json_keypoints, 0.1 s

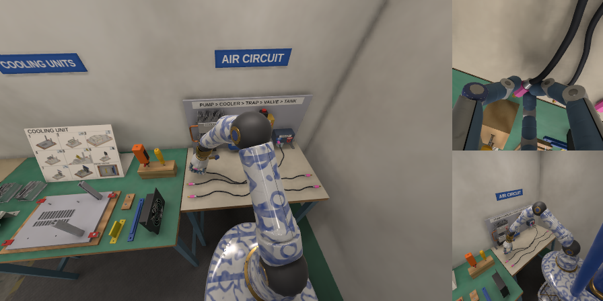R 538 260 52, 16 29 -94, -96 25 -8, 9, tips 0 -17 147, 7 7 142, -7 7 144. Base. Camera 21 144 736, 69 -6 -72, -9 -100 0
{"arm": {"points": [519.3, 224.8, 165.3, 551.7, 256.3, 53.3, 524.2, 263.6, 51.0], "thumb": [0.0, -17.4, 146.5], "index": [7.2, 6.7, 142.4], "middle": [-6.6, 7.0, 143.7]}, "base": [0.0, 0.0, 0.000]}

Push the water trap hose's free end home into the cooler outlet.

{"arm": {"points": [525.3, 216.6, 186.0, 560.0, 245.2, 74.1, 537.6, 254.6, 72.2], "thumb": [1.0, 8.5, 131.0], "index": [-5.3, -9.0, 130.7], "middle": [2.9, -11.0, 133.7]}, "base": [-0.1, 0.1, 0.000]}
